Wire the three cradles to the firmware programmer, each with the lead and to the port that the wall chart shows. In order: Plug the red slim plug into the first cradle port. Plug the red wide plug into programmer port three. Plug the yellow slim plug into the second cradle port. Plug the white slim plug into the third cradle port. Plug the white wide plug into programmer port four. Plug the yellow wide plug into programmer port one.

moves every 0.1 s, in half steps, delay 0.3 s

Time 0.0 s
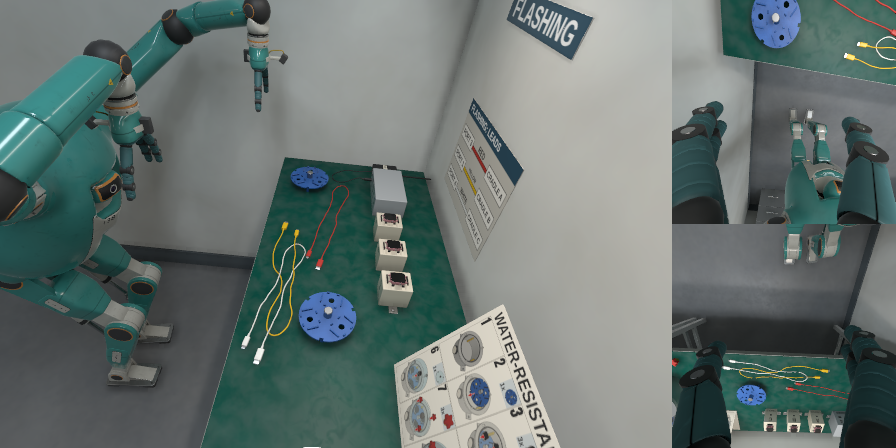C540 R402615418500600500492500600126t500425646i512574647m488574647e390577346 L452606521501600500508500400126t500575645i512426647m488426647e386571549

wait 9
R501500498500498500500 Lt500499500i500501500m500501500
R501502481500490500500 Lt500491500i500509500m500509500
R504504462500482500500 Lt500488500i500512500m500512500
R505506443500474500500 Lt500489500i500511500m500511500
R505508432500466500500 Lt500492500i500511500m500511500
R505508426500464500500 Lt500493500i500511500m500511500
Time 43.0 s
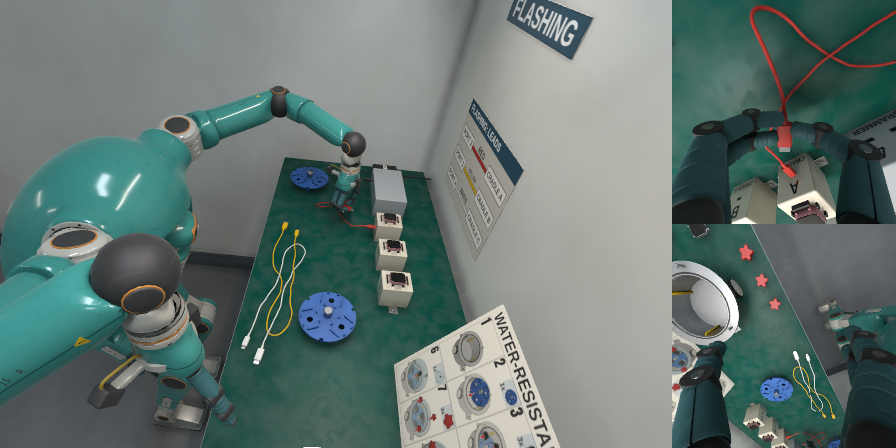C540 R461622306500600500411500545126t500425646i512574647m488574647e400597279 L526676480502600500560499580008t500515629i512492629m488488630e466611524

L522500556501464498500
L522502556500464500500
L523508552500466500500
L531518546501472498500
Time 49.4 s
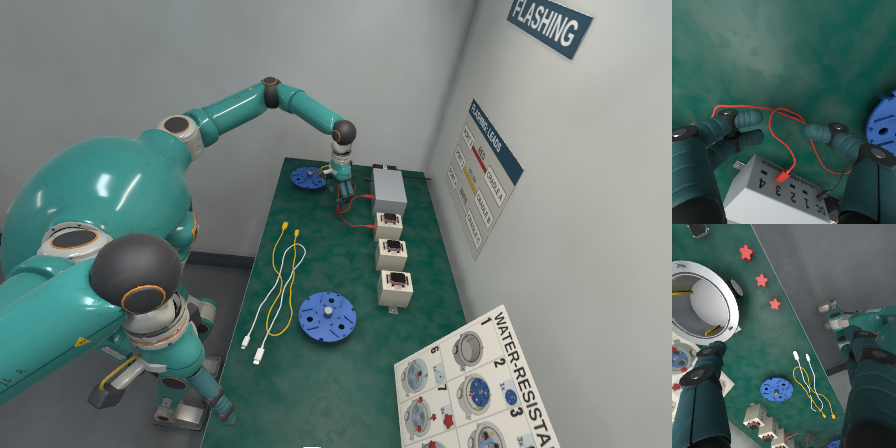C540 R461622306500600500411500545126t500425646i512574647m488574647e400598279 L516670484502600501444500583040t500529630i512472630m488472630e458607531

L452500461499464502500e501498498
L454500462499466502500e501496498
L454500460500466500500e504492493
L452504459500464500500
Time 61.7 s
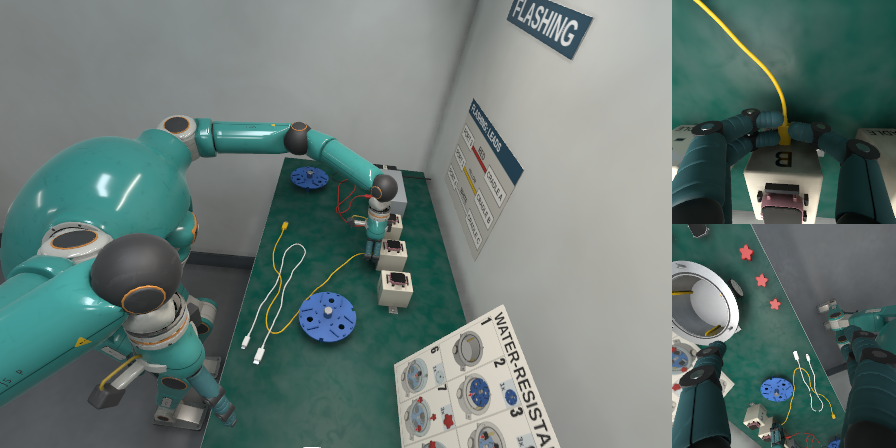C540 R461622306500600500411500545126t500425646i512574647m488574647e400598279 L545683434502600492512508599005t500513628i512492629m488489631e484620484

L501500498t500500499i500496500m500499498
L501498498t500511502i500485501m500488500
L500492500t500516502m500485500
L494476498t500516501i500484501m500484500
L486462498500502500500t500509500m500491500
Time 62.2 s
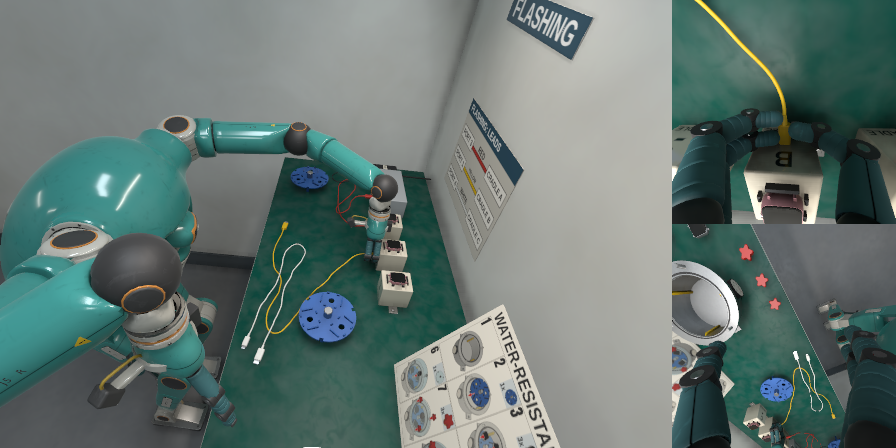C540 R461622306500600500411500545126t500425646i512574647m488574647e400598279 L545683434502600492512508599008t500514628i512490630m488488630e485620483

L472450489500508500500t500503500
L459446478502514501500i500498500
L451462465502524501500t500499500
L445482455502532501500
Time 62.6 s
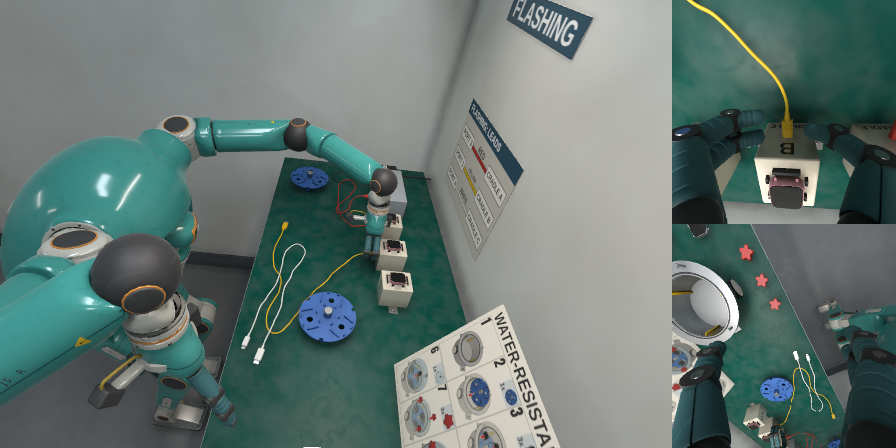C540 R461622306500600500411500545126t500425646i512574647m488574647e400598279 L543677433502600492513508599040t500530630i512473631m488472630e484618485

L443496450501536503500e499488491
L444498448501536503500
L444500446500536500500
L444500448500536500500
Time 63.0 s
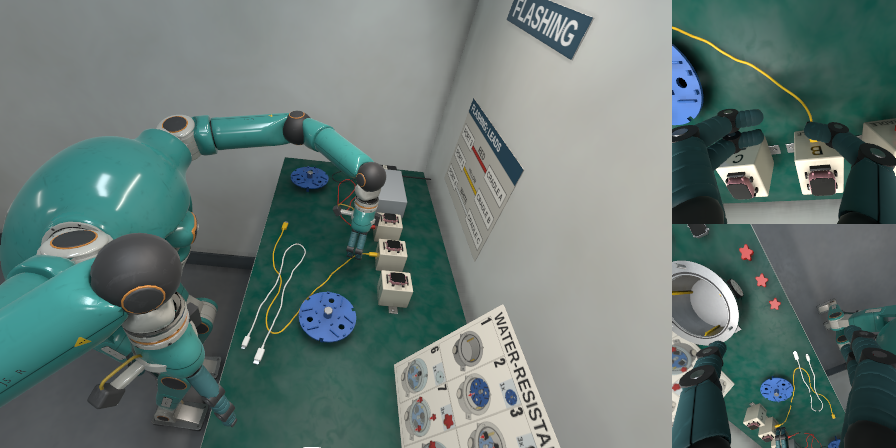C540 R461622306500600500411500545126t500425646i512574647m488574647e400598279 L531670424500600493532506594040t500529630i512472631m488472631e484613486

L444500448502536501500
L444500448502536501500
L442500447500538500500
L443500450500536500500e502496467
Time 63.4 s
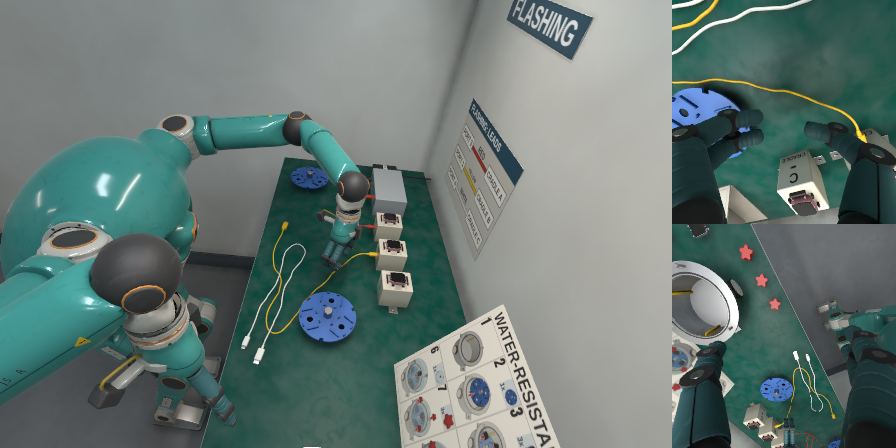C540 R461622306500600500411500545126t500425646i512574647m488574647e400597279 L519670413498600495557505582040t500529630i512472631m488472631e484612482

L444500448502536501500e500492462
L444498448502536501500
L444498448500536500500
L445502450501536498500
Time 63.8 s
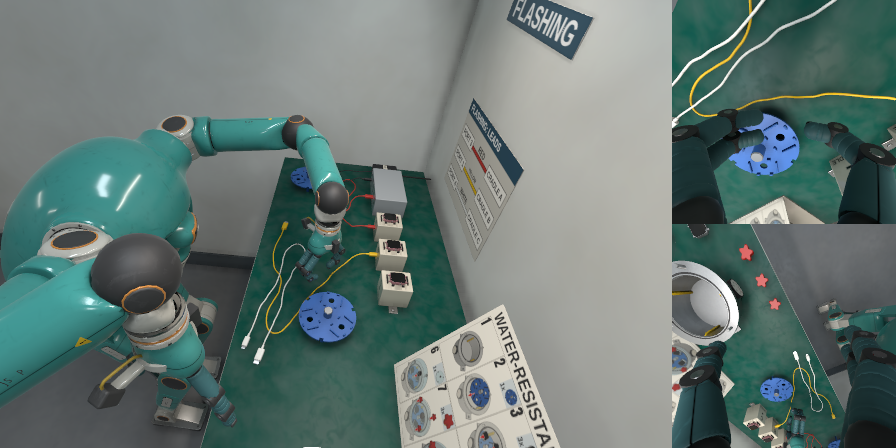C540 R461622306500600500411500545126t500425646i512574647m488574647e400598279 L506670401498600496578504563040t500529630i512472631m488472631e485611476

L444500448501536498500
L444498448500536500500
L444500448500536500500
L444500448501536498500e489494450
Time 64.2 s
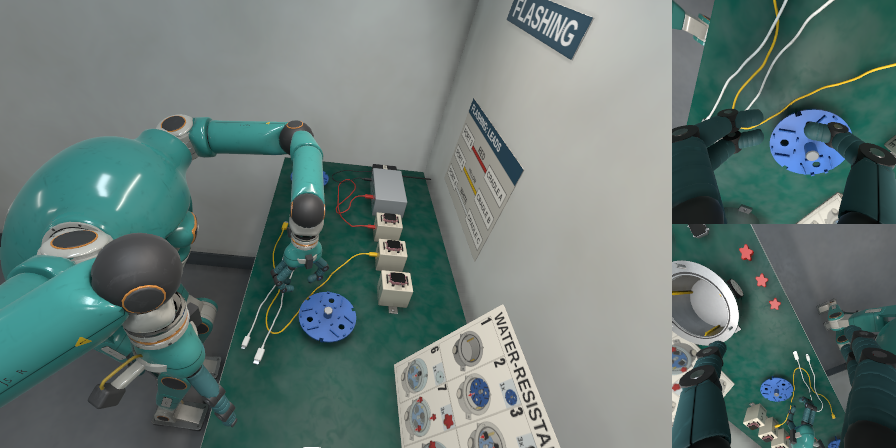C540 R461622306500600500411500545126t500425646i512574647m488574647e400598279 L493670390498600498592503539040t500529630i512472631m488472631e484611466

L445502448501536498500e486490447
L444504448500536500500
L445514450500534500500
L448524453499534497500
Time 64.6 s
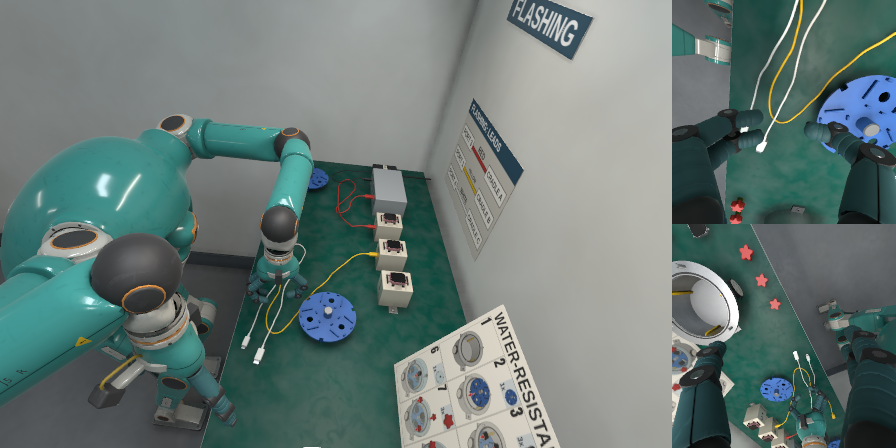C540 R461622306500600500411500545126t500425646i512574647m488574647e400598279 L481670378498600499599502512040t500529630i512472631m488472631e482611455

L458540463499534497500
L469552473500530500500
L482550484500518500500
L494538494
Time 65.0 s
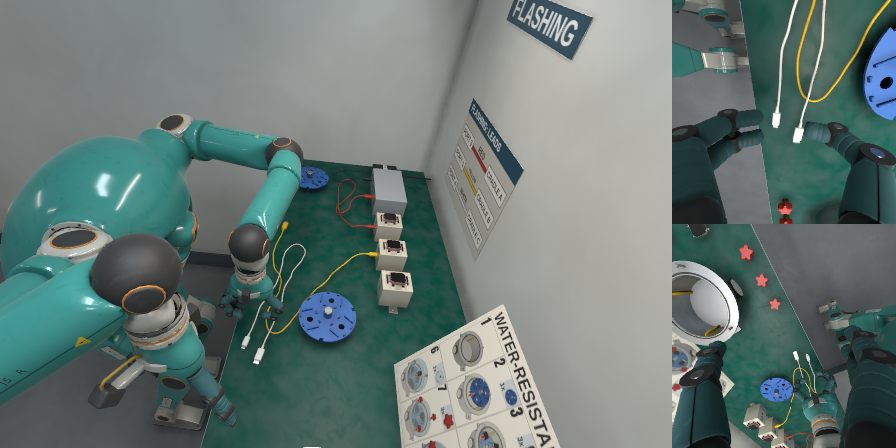C540 R461622306500600500411500545126t500425646i512574647m488574647e400597279 L469674367499600500599501485040t500529630i512472631m488472631e479612443

L498520499
hold
hold
Lt500496500i500504500m500504500
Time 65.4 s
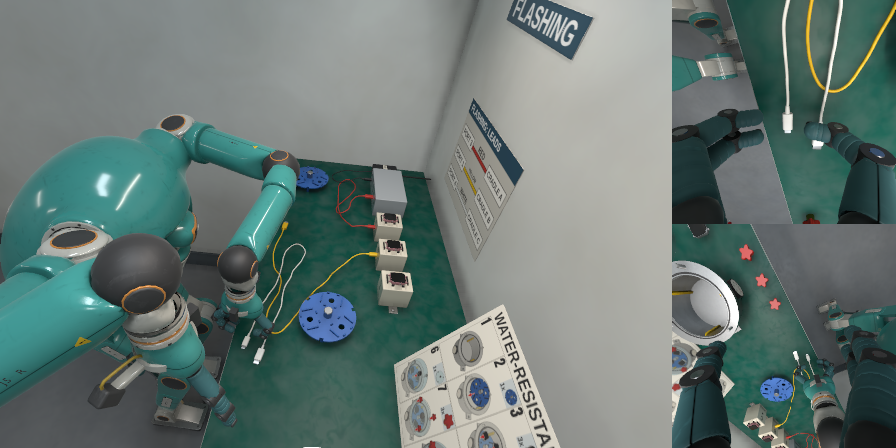C540 R461622306500600500411500545126t500425646i512574647m488574647e400597279 L466684364500600501597500474040t500529630i512472631m488472631e477618437

L501502498t500495500i500505500m500505500
L501506496500498500500i500505500m500505500
L501510496t500497500i500505500m500505500
L503510499498498499500i500505500m500505500
L500510500t500498500
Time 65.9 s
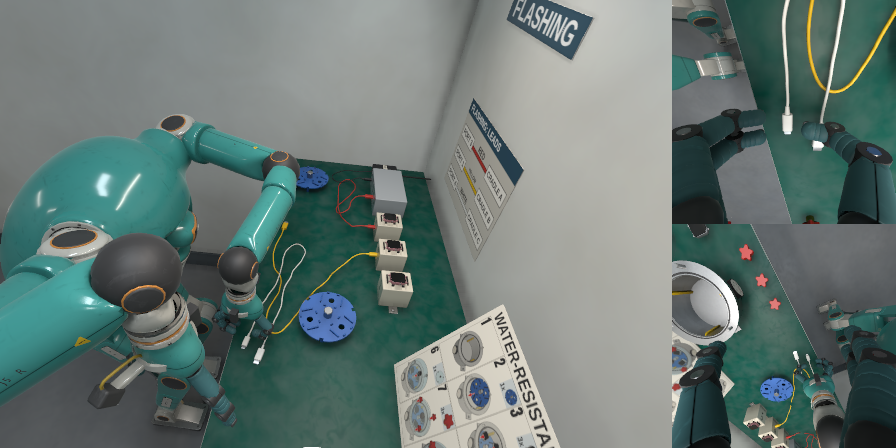C540 R461622306500600500411500545126t500425646i512574647m488574647e400597279 L466684364500600500597500474033t500525630i512475631m488475630e477619437

L500512500t500497500i500502500m500502500
L501512498t500499499i500502500m500501500
L501512498500498500500t500496497i500505498m500505498
L501512498t500499499i500501500m500501500
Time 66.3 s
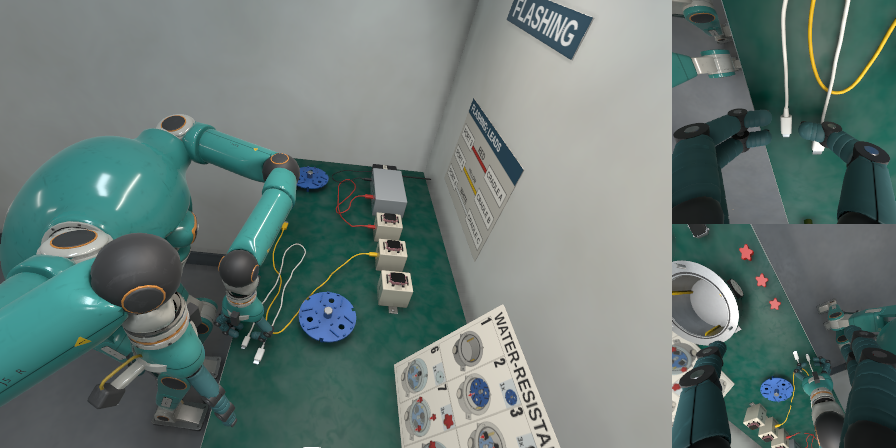C540 R461622306500600500411500545126t500425646i512574647m488574647e400597279 L466687364500600500597500475025t500522630i512481631m488481630e477620437

L501512498i500499500m500499500
L501510498t500500502
L501510498t500500501m500498501e499498497
L500510500
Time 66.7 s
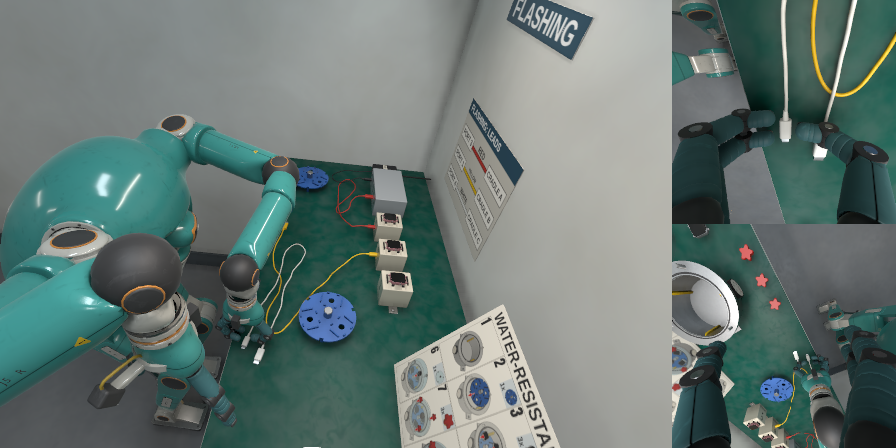C540 R461622306500600500411500545126t500425646i512574647m488574647e400597279 L466689363500600500597500476020t500520628i512483630m488483630e477622437

L500508500
L500500500
hold
L500500500
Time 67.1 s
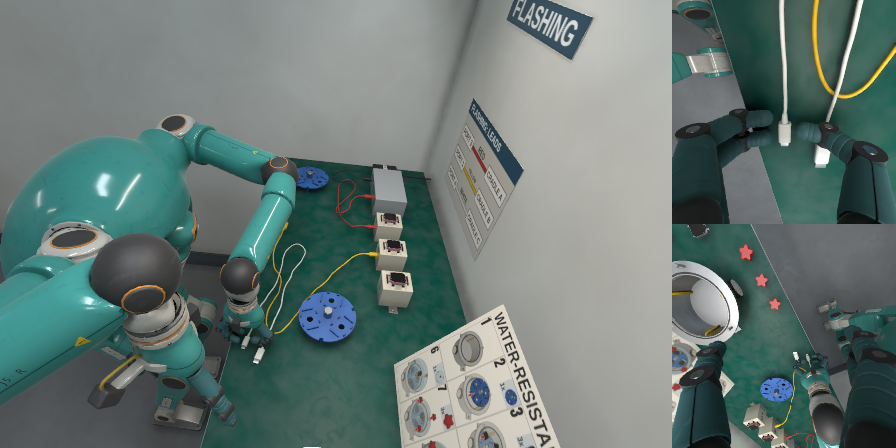C540 R461622306500600500411500545126t500425646i512574647m488574647e400597279 L466691363500600499597500476022t500520629i512481630m488481630e477622437

hold
Lt500501501
hold
hold
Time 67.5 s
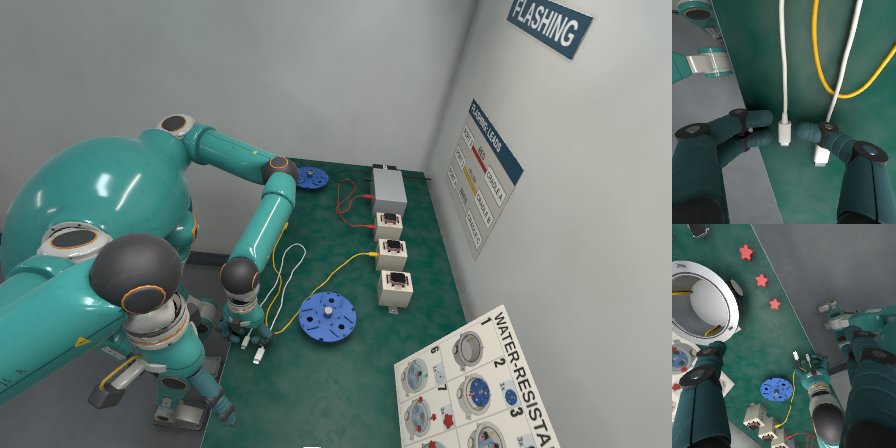C540 R461622306500600500411500545126t500425646i512574647m488574647e400597279 L466691363500600500597500476022t500520629i512481630m488481631e477622437

hold
hold
hold
hold
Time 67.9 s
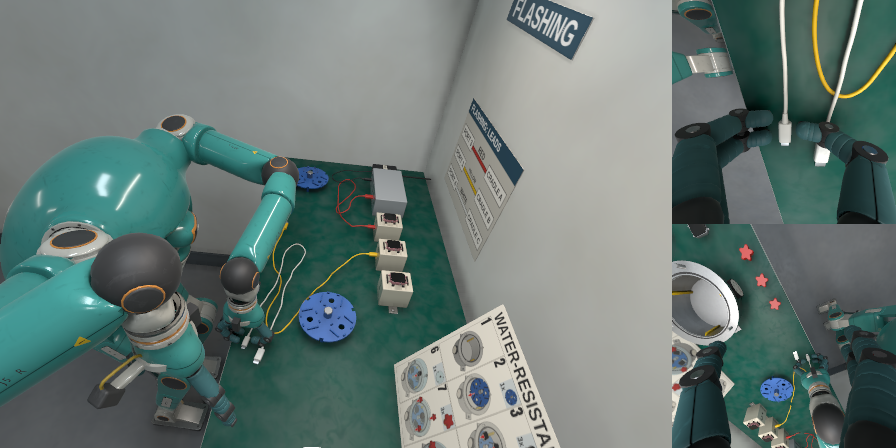C540 R461622306500600500411500545126t500425646i512574647m488574647e400597279 L466691363500600500597500476023t500521630i512481630m488480631e477622437

L500498500t500501500i500499500
L500486500t500510501i500491500m500492500
L500472500500502500500t500511501
L502468501t500507500
L502474501502502501500
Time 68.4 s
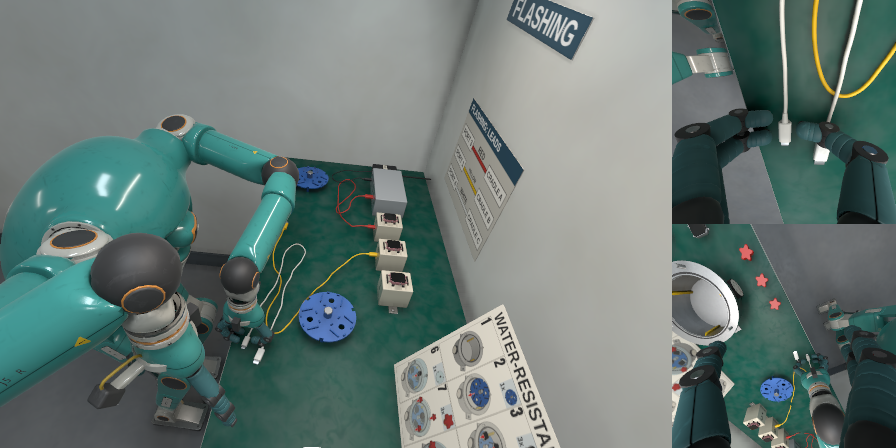C540 R461622306500600500411500545126t500425646i512574647m488574647e400597279 L466690363500600500597500476024t500521630i512481630m488480631e477622437

L502486501t500499499
L500496500
hold
hold
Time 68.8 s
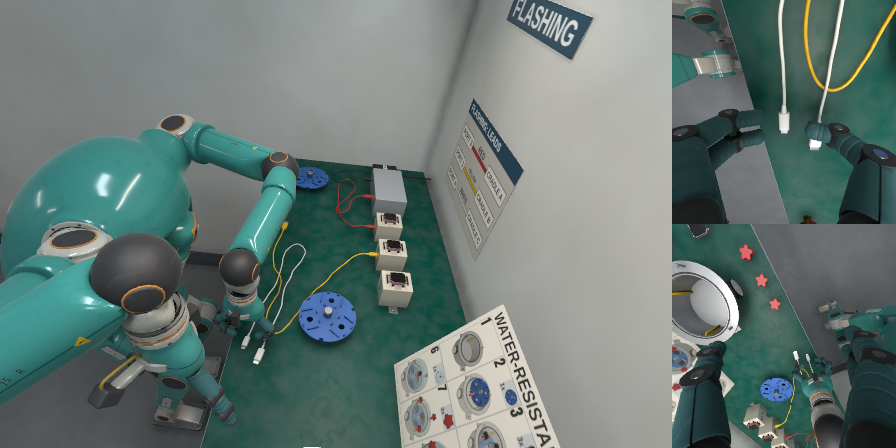C540 R461622306500600500411500545126t500425646i512574647m488574647e400597279 L467684363500600500597500475040t500530630i512473630m488473631e477619437

Lt500495500i500504500m500505500
L500504500t500494500i500505500
L500510500m500505500
L500512500i500505500m500505500
L500512500500498500500t500498500i500504500
L500510500t500498500
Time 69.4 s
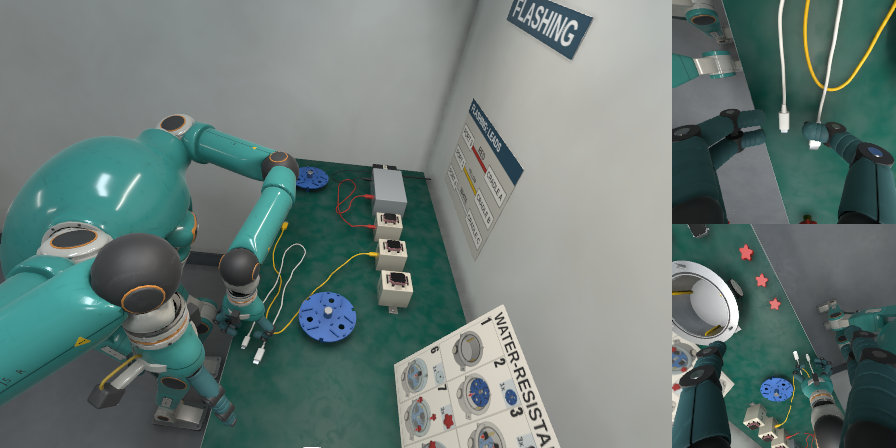C540 R461622306500600500411500545126t500425646i512574647m488574647e400597279 L467684363500600500597500475033t500525629i512475630m488476631e477619437

L500510500t500499500i500500501
L500510500t500498499i500502500m500503499
L498510499t500498500i500501500m500501500
L498508499t500498499i500503499m500503499
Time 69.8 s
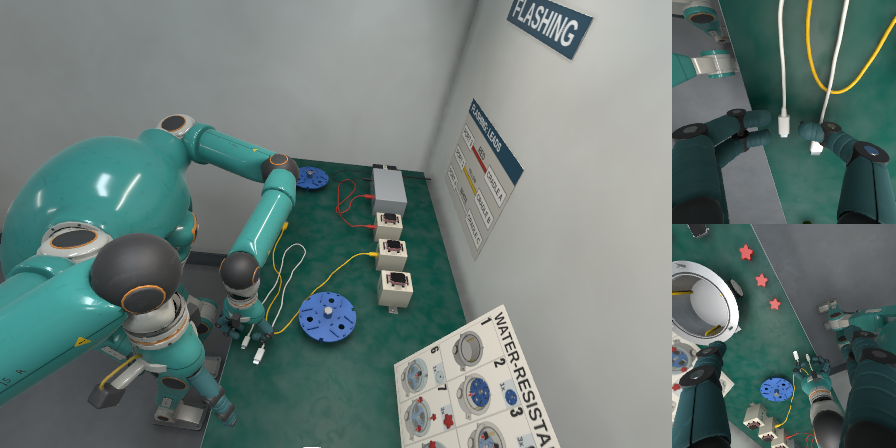C540 R461622306500600500411500545126t500425646i512574647m488574647e400597279 L467687363500600500597500476026t500522630i512480630m488480631e477620437

L500508500t500499500i500501500m500499500
L502506501i500500501
L500504500i500499500
L500504500
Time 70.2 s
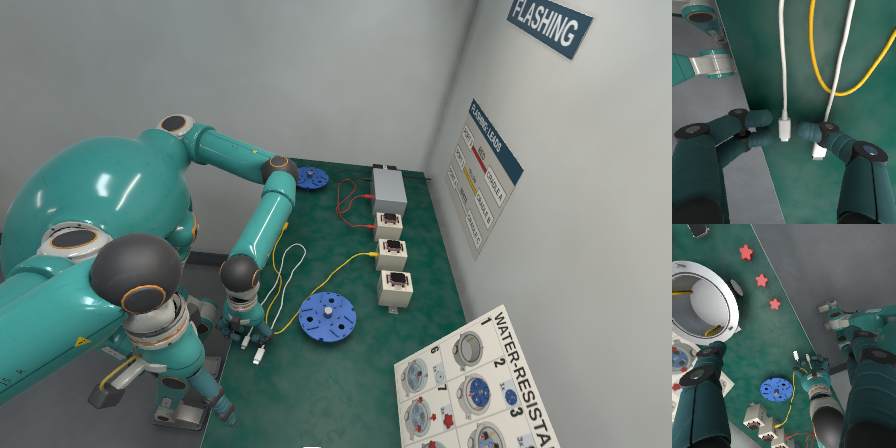C540 R461622306500600500411500545126t500425646i512574647m488574647e400597279 L466689363500600500597500476022t500520629i512481630m488482630e477621436

L500504500
L500504500
L500504500
L500504500
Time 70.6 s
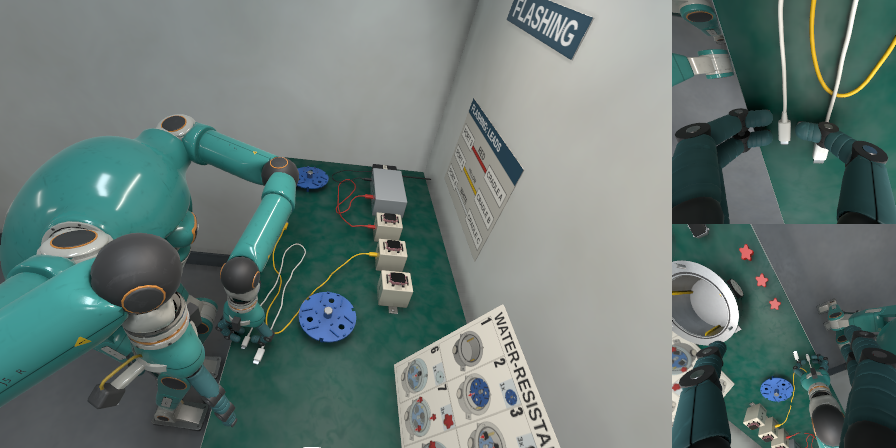C540 R461622306500600500411500545126t500425646i512574647m488574647e400597279 L467690363500600500597500476022t500520629i512481630m488481630e477622436

L500504500t500501500
L500506500
L500500500
Lt500501501
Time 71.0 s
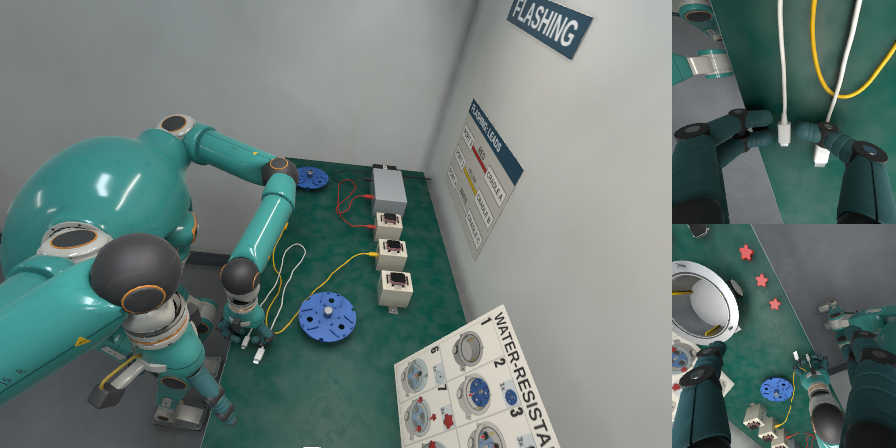C540 R461622306500600500411500545126t500425646i512574647m488574647e400597279 L467691363500600500597500476022t500520629i512481630m488481630e477623436

hold
hold
hold
hold
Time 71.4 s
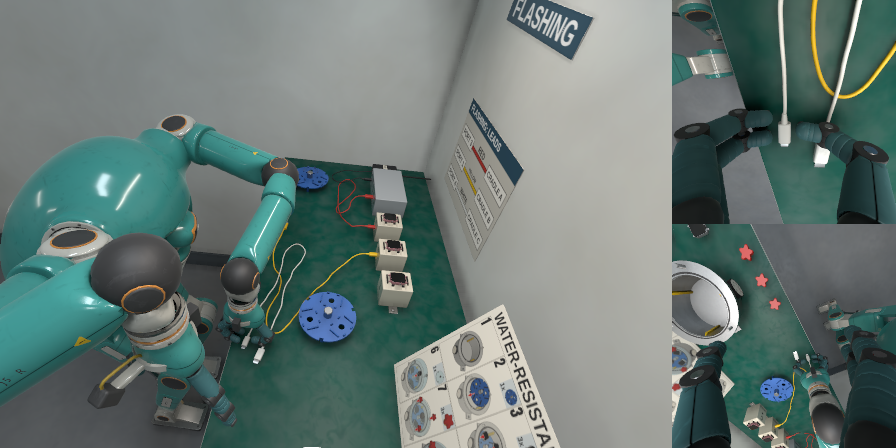C540 R461622306500600500411500545126t500425646i512574647m488574647e400597279 L467691363500600500597500476023t500520629i512481630m488481630e477623436

Lt500495500i500504500m500505500
hold
Li500504500
Lt500497500i500504500m500505500
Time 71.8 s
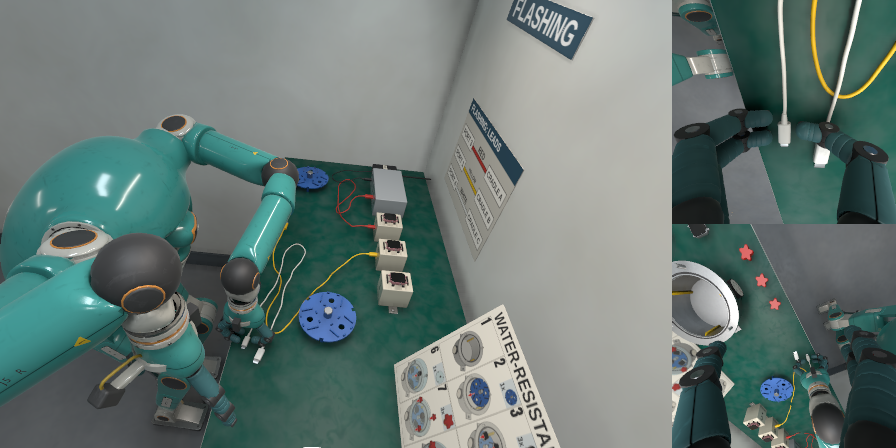C540 R461622306500600500411500545126t500425646i512574647m488574647e400597279 L467691363500600500597500476023t500520629i512481630m488481630e477623436

Lt500497500i500504500m500505500
Li500504500m500505500
Lt500502500i500504500m500499500
Lt500502500i500504500m500499500
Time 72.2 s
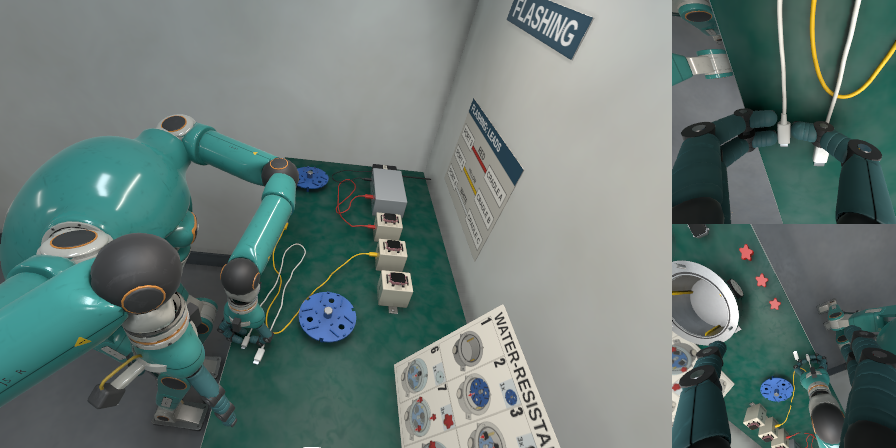C540 R461622306500600500411500545126t500425646i512574647m488574647e400597279 L467691363500600500597500476012t500515629i512486630m488487630e477623436

L500502500i500504500
Li500505500
L500502500t500497499i500501499m500502499
Lt500492496i500504497m500506497
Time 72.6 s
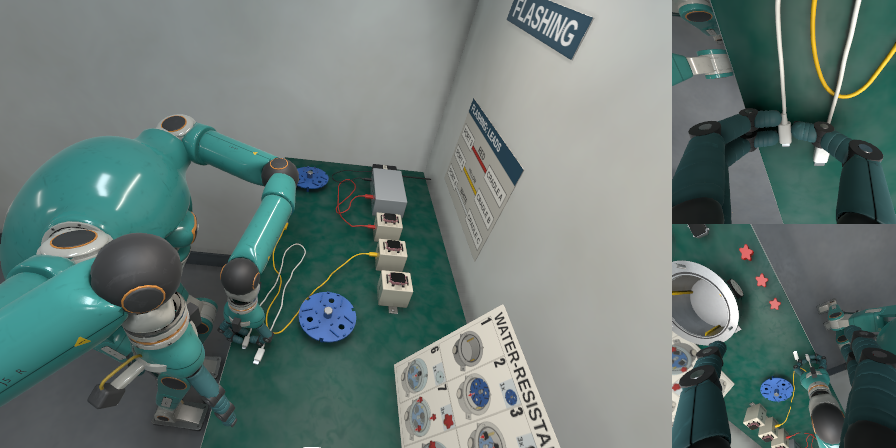C540 R461622306500600500411500545126t500425646i512574647m488574647e400597279 L467691363500600500597500476010t500516629i512490630m488488631e477623436

Lt500488494i500507495m500510495
L500502500t500488493i500509495m500510495
L500502500
Lt500488493m500510495
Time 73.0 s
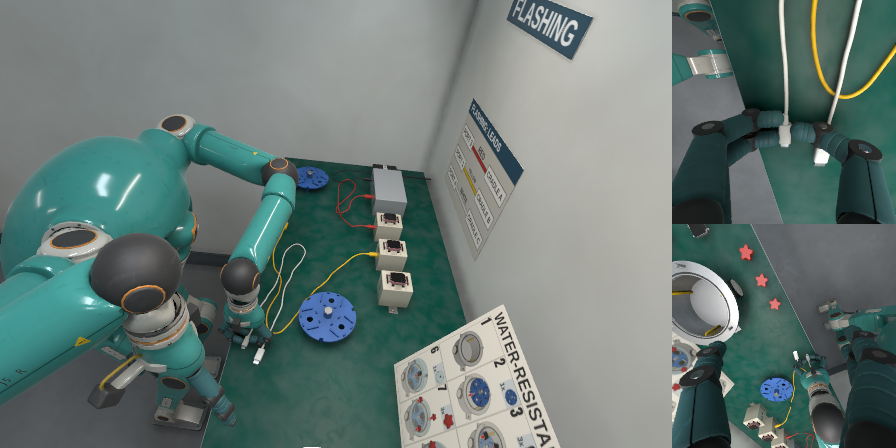C540 R461622306500600500411500545126t500425646i512574647m488574647e400597279 L467691363500600500597500476007t500514628i512492630m488489630e477623436

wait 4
L505486504
L510466508500496500500
L518452510498484499500
L525450514500472500500
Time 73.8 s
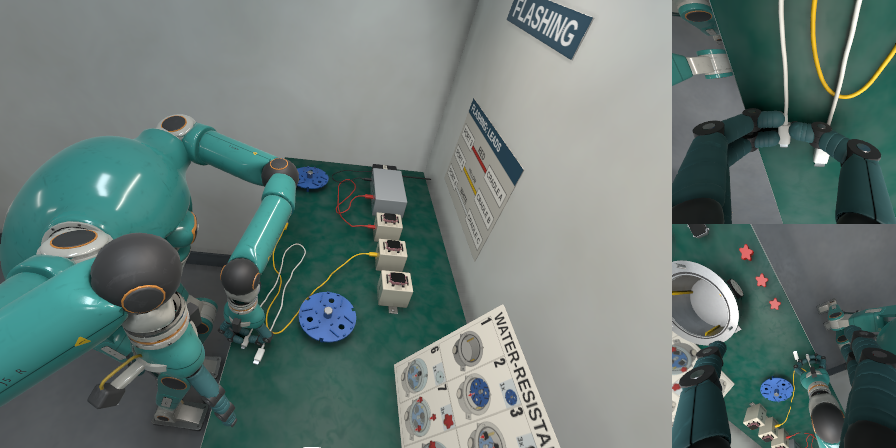C540 R461622306500600500411500545126t500425646i512574647m488574647e400597279 L467691363500600500597500476006t500513628i512493629m488489630e477623436

L534456520502466501500
L539464521502464501500
L544474525500462500500
L548484528500464500500e510484528
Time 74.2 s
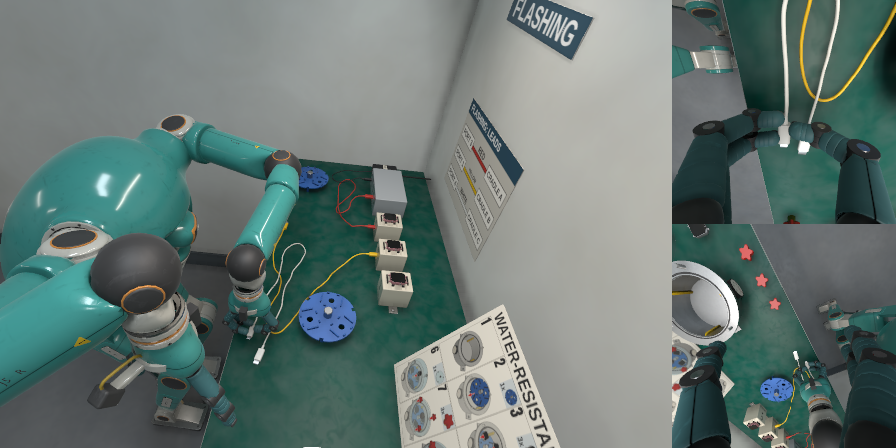C540 R461622306500600500411500545126t500425646i512574647m488574647e400597279 L470682366500600500599500487006t500513629i512492630m488489630e478618440

L549494531502464501500
L549498529500464500500
L549500529500464500500
L549500529500462500500
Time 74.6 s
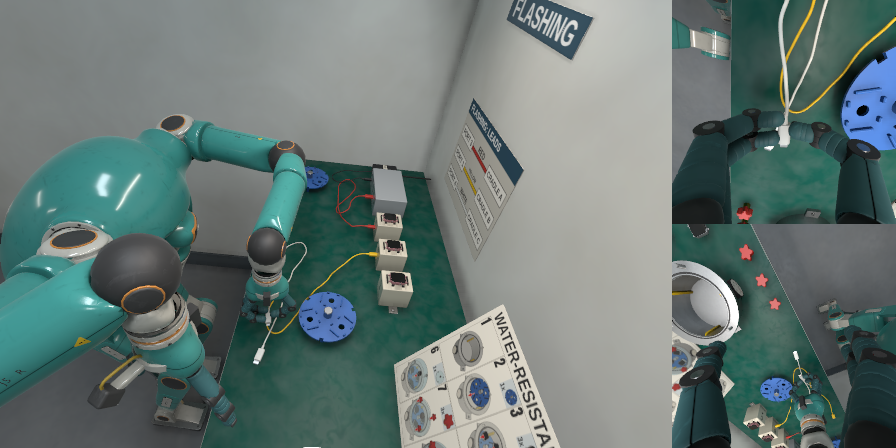C540 R461622306500600500411500545126t500425646i512574647m488574647e400597279 L481676372500600500598500518006t500513629i512492630m488489630e481614447

L549502529502462501500
L549502529502464501500
L549500529500464500500
L549500531501464498500
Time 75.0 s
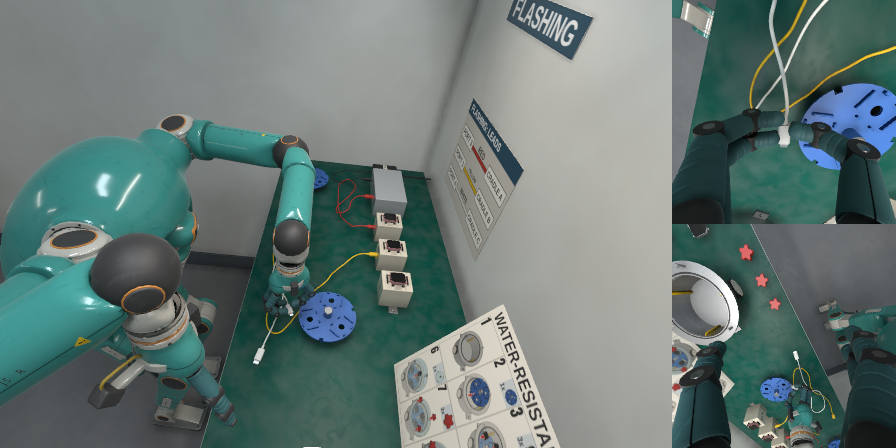C540 R461622306500600500411500545126t500425646i512574647m488574647e400597279 L491676378499600500591501542006t500513629i512492630m488489630e482615452

L549500531500464500500e503492516
L549500529500464500500e503498516
L550498527500464500500e502500513
L549502529500464500500
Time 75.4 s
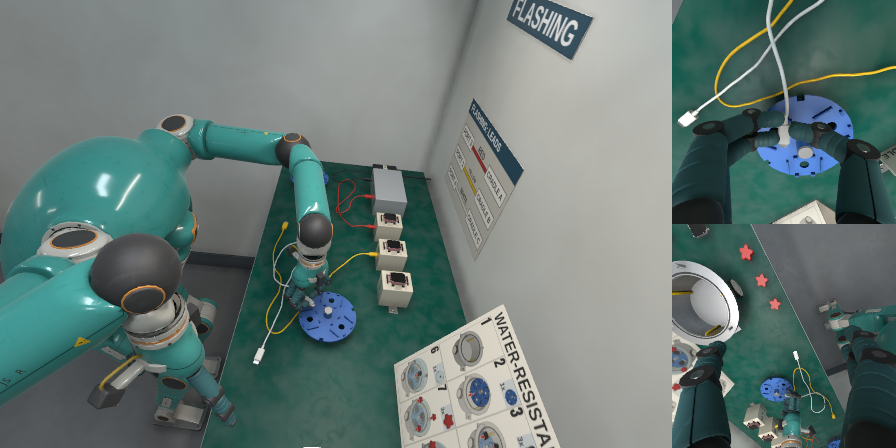C540 R461622306500600500411500545126t500425646i512574647m488574647e400597279 L502676384499600500575501566006t500513629i512492630m488489630e483615457

L551498530501464498500
L549504531502462501500
L549500529500462500500
L549500529500464500500
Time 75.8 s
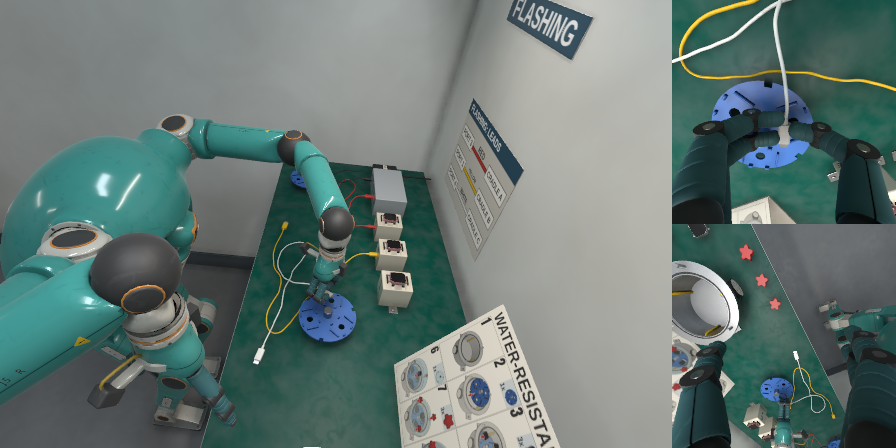C540 R461622306500600500411500545126t500425646i512574647m488574647e400597279 L513676391499600499554501584006t500513629i512492630m488489630e484615460

L550504527500464500500
L551510525500464500500
L552518521501472498500
L553526518501480498500
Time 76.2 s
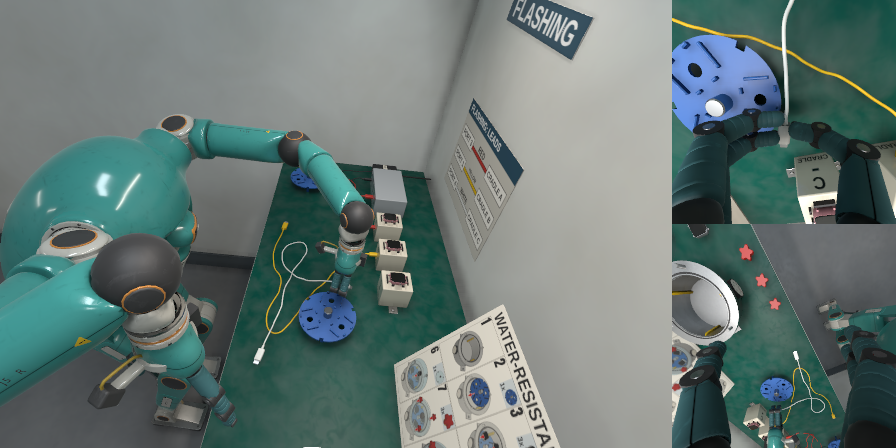C540 R461622306500600500411500545126t500425646i512574647m488574647e400597279 L524676398499600499528501596006t500513629i512492630m488489630e484616461

L541526509500490500500
L527522502
L513514498501500498500
L506506500
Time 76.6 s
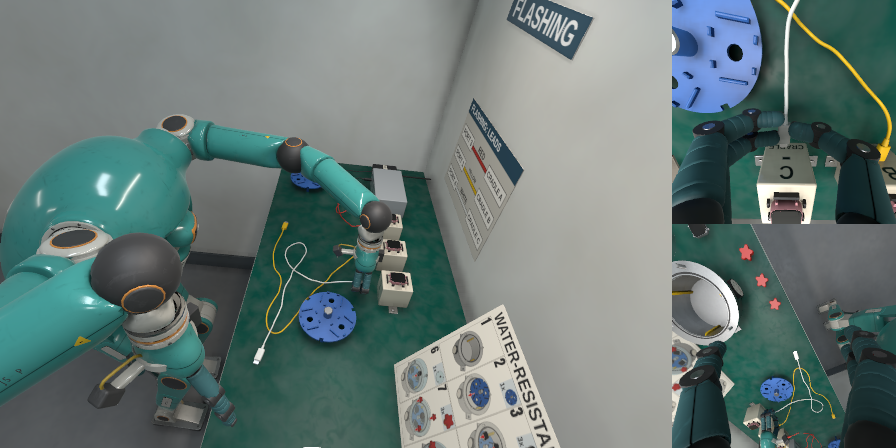C540 R461622306500600500411500545126t500425646i512574647m488574647e400597279 L535680403499600499507501600006t500513629i512492630m488489630e483620456

hold
hold
hold
hold
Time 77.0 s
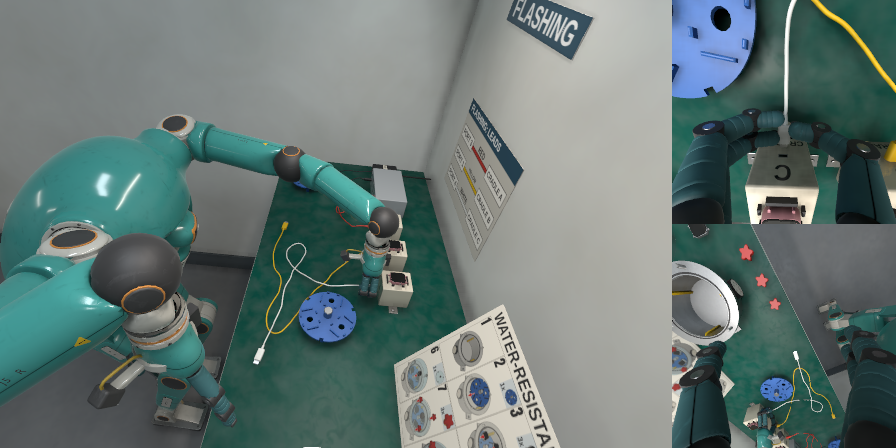C540 R461622306500600500411500545126t500425646i512574647m488574647e400597279 L539683403499600499505501600006t500513629i512492630m488489630e482622451

hold
L503500499
L505500497
L507500498
L509500499
L509500499
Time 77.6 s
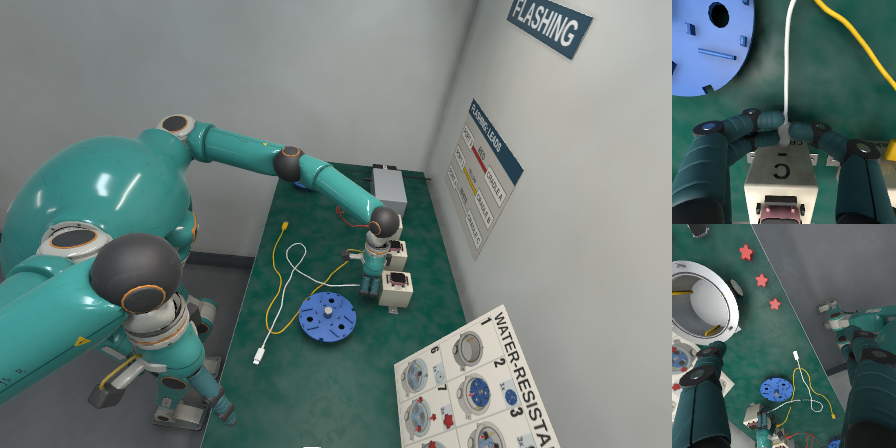C540 R461622306500600500411500545126t500425646i512574647m488574647e400597279 L540683403499600499505501600006t500513629i512492630m488489630e482622451

L509500499
L509500499
L509498499
L507500498
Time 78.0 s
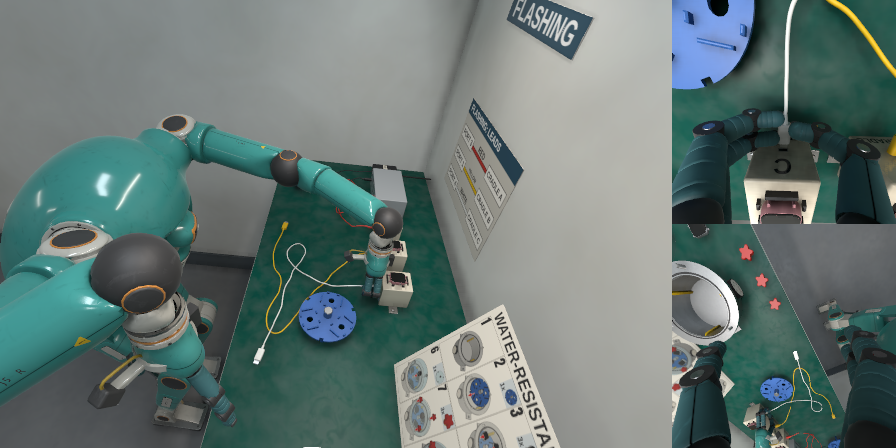C540 R461622306500600500411500545126t500425646i512574647m488574647e400597279 L541683403499600499505501600006t500513629i512492630m488489630e481623447

L506500500
hold
hold
L497500501
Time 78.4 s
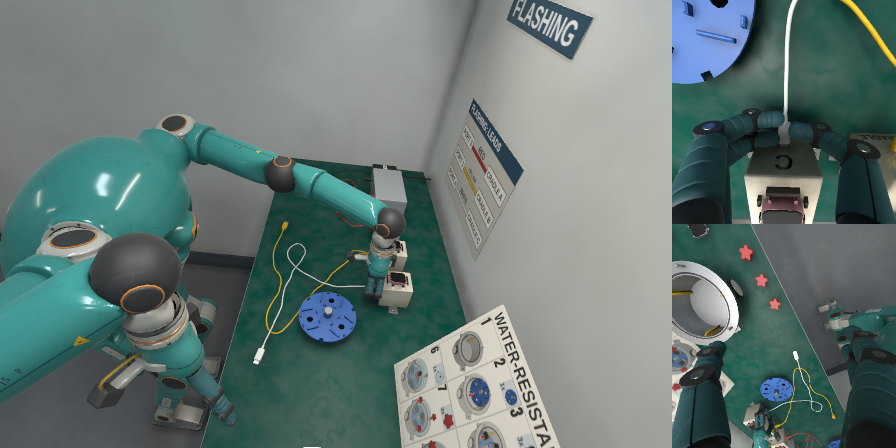C540 R461622306500600500411500545126t500425646i512574647m488574647e400597279 L542683402499600499505501600006t500513629i512492630m488489630e478623439

L486498504
L482498504
L486498504
L491500501
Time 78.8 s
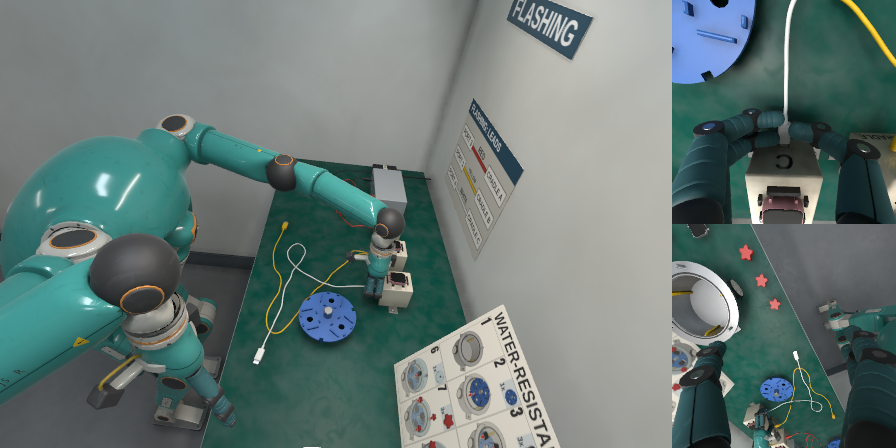C540 R461622306500600500411500545126t500425646i512574647m488574647e400597279 L542683402499600499505501600006t500513629i512492630m488489630e479623441

L494500500
Le501492504
hold
hold
